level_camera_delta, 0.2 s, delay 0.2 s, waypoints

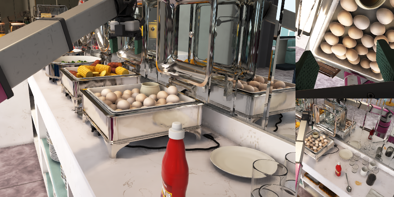R -78 112 1044, 3 100 6, 91 -1 -41, 89. Camera 392, 0 27 96, 100 -2 0

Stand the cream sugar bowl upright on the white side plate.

R545531509497536502500
